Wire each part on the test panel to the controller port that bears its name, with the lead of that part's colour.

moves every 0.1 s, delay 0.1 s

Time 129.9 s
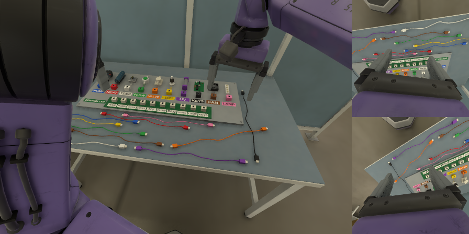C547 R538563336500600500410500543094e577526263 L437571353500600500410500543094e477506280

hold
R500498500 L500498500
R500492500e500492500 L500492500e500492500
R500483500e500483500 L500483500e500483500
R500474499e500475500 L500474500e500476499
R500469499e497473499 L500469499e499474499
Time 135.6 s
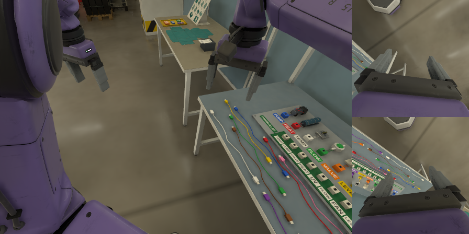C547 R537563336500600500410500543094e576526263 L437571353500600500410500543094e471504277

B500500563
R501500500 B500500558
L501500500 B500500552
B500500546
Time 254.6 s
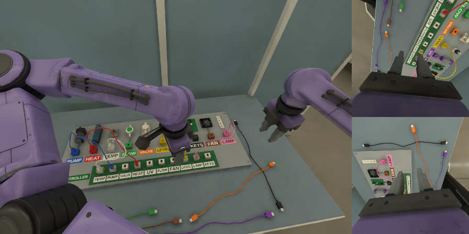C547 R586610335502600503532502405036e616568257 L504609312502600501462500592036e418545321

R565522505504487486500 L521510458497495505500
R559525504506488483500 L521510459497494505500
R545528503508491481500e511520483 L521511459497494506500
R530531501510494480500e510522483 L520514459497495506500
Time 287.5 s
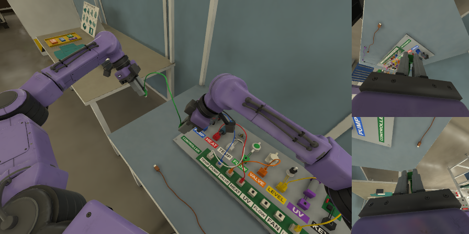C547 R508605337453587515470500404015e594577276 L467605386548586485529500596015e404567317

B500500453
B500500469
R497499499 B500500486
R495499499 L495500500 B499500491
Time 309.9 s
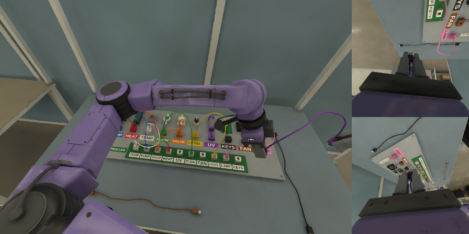C547 R631605325454587520459500409015e629564234 L569605314545587480540500592015e461570334

R499499501 B500500574
B500500577
R499499501500499500500 B500500577
B500500576
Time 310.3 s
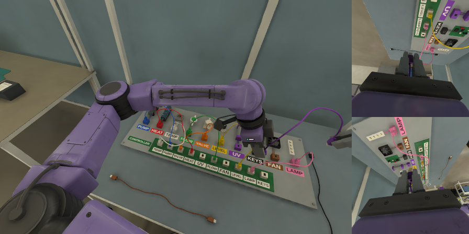C547 R631605325454587520459500409015e629564235 L568605314545587480540500592015e461571334

R499500499 B500500572
B500500566
B500500558
R501499499 B500500549
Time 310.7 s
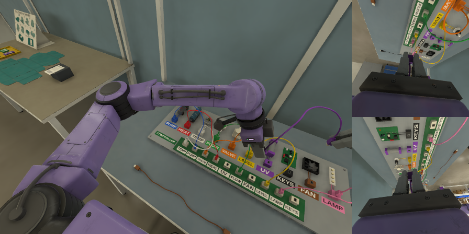C547 R631605325454587519460500408015e629564235 L568605314545587480540500592015e461571334

B500500538
R501500498 L501500499 B501500526
R501500498500501500500 B501500513
R502500498 L502500499
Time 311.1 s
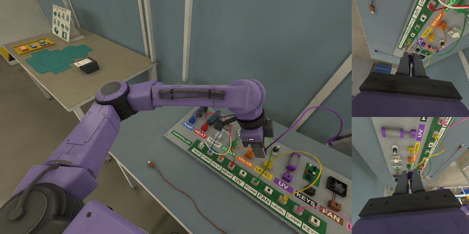C547 R631605325454587519460500408015e629564235 L569605314545587480540500592015e461571334

R502500498
hold
hold
hold
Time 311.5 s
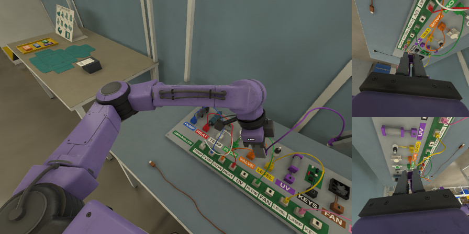C547 R631605325454587520459500409015e629564234 L569605314545587480540500592015e461570335

hold
hold
hold
hold
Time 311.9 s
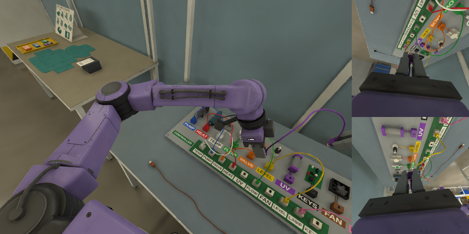C547 R631605324454587520459500409015e629564234 L569605314545587480540500592015e461570334

hold
R500502500 L500503500
R500517500 L500517500
R500534501 L499534501
R499551501 L499551502e495527500
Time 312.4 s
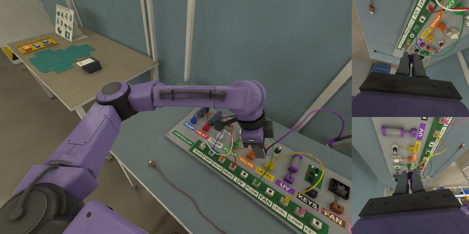C547 R631607325455587520460500409015e629564234 L569607314545587480540500592015e462571334

R499560501 L500559503500501499500e497535498
R496564498501504500500 L503563505500504499500e500537496
R493563494501508500500 L506562508500507499500e506537493
R489558488501513500500 L510558512500513500500e514532491
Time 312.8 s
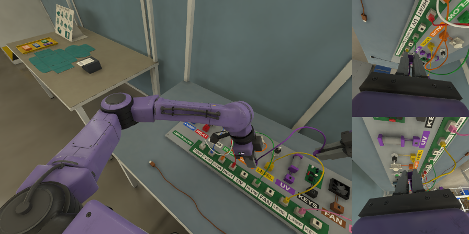C547 R631627325454587520459499409015e630571234 L569627315545587479542500591015e460582334

R486551483500517500500 L513551516500517500500e522530488
R486540483500518500500 L514541517500518500500
R487529485500515500500 L512530515500515500500
R491516491501509500500 L507517509501509499500
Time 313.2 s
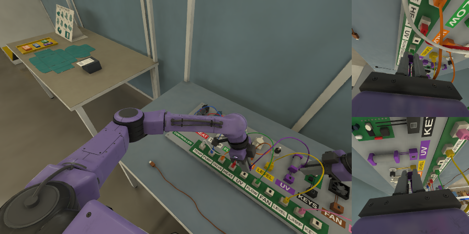C547 R626647320459587529442500418015e632577225 L573646321540587470558501581015e467593330

hold
R499501499500501500500 L501501501
L500500501500500500500
hold
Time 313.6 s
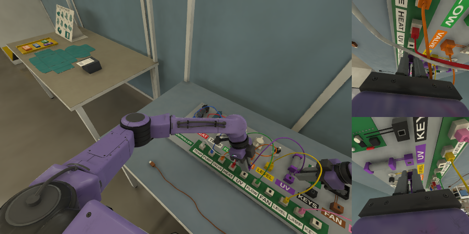C547 R624651317462586533436500423015e633577221 L575651323539587468564499576015e471595328

hold
hold
hold
hold
R500507500 L499506499
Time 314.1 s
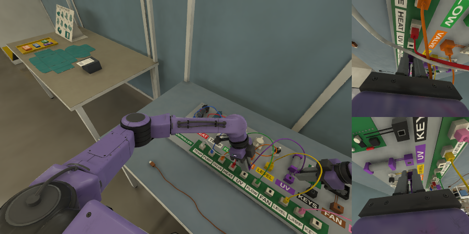C547 R624651317462587532436500423015e633577221 L575651323538587468564500576015e471595328

R500514500 L499513499
R499517500 L499516499
R500515500 L500515500
R500511500 L500511500
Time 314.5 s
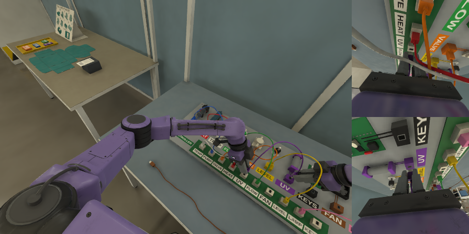C547 R624655317462587532436500423015e633578222 L575655323538587468565500576015e471597328

R500510500 L500510500
R499510500 L500509499e501508497
R500510500 L500510499
R500509500 L500508499
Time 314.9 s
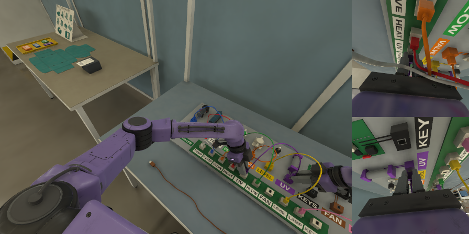C547 R625658318462586533436500423015e633580223 L575658323539587468564499576015e472598327

R500508500
L500508499
hold
hold
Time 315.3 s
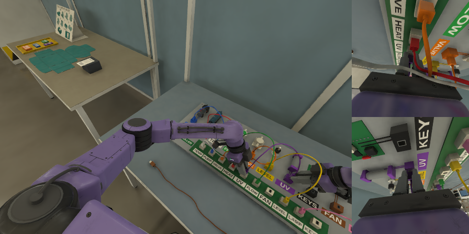C547 R625659318461586533436501423015e633580223 L575659324539586468564499577015e472599327

hold
R500510500 L500510499
R500513500 L500514499
R500515500 L500517499
R500516500 L500518499
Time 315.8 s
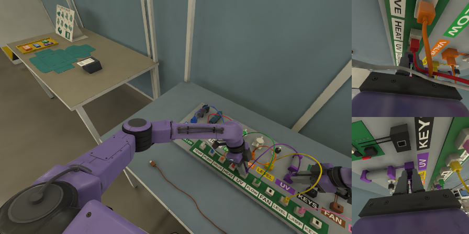C547 R625659318462586534436501424015e633581224 L576659324540586469564498577015e473600328

hold
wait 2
R500511500 L500513499
R500505500 L500506499
R500499500 L500498499
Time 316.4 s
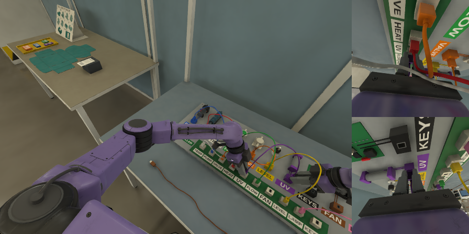C547 R625660318461586533436501424015e633581225 L576660324540586468564499577015e473600327

R500497500e500501497 L500497499
Re500501498
hold
hold
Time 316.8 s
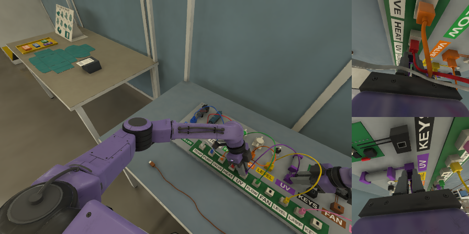C547 R624660317461587532436500423015e632581222 L575660323538587468564500576015e472599326

hold
R500499500500500500513 L499498499499500500513
R500500500501499500521 L499497500499500500521
R500500500500495500500 L494485504e492497503
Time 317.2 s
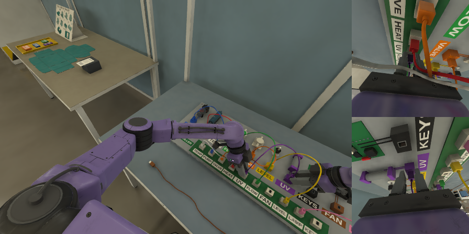C547 R624659318462587532436500423036e632581223 L575659322538587468565500576034e472599327

R500500500500489500500 L488472510e486491508
R501498501500483500500 L486456513e483481512
R501497501500479500500 L486447513e485474513
R504495501500478500500 L490441509502500502500e491469511
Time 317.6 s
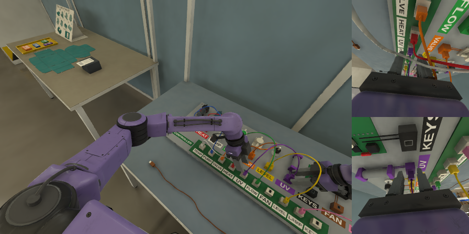C547 R625659318457587526448500415036e632582225 L571648326538587468564500577036e468595329

R508494501500478500500 L493439505504500505500e499465508
R514487505500479500500 L497438502506501508500e510459505
R519479509500480500500 L499439500508501510500e516453502
R520465515499487498500 L493441500510501512500
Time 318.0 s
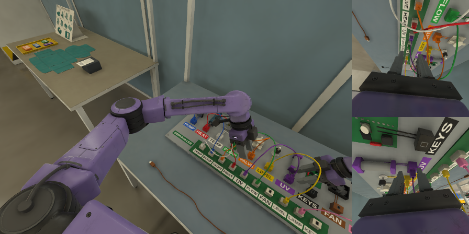C547 R628656319452586514473500404036e629583234 L569626328533590472564500576036e467583333

R517453518499496496500 L482446500511500513500e505454499
R511442517498503492500 L464457502510500512500e487463502
R504438512497506490500 L448472504509500511500e471472505
R500438507496507488500 L438486506508501510500e458480506
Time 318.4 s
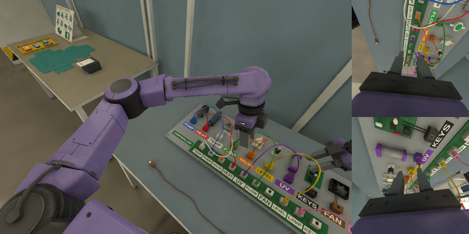C547 R633639325456589510478500402036e625578243 L561609328519597484565500576036e468567333

R496438503496508487500 L435494507506501508500e452487505
R488442495495509486500 L435500507505501507500e449493503
R478448486495510486500 L434504506505501506500e446497500
R467460476495510488500 L434506506504501506500e447500497
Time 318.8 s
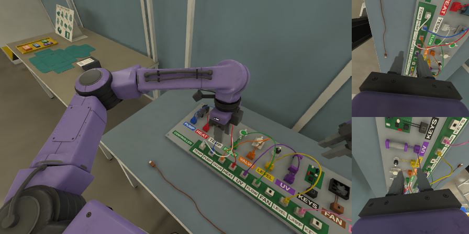C547 R631617325473596509468499405036e627565239 L538606330510599493565499576036e452561334

R459471468495510489500 L434508506504501506500
R454483463495509491500e506485468 L435510507504501506500
R451491461495508493500e505491471 L436512507504501506500
R451497460496508495500 L436513506504501507500
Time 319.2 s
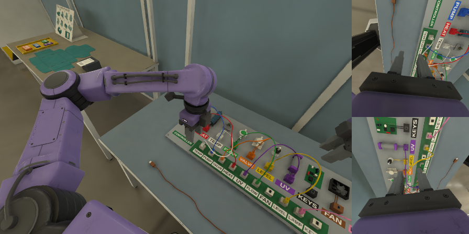C547 R617607314487599506457500410036e630556228 L515608332503600498566499575036e432561332

R450501459496507495500 L436514506505501508500
R450505458496507496500 L435517506507501509500
R450507458496506496500 L437520506509501510500e458512476
R450509459496507497500 L442525504511500513500e465513479
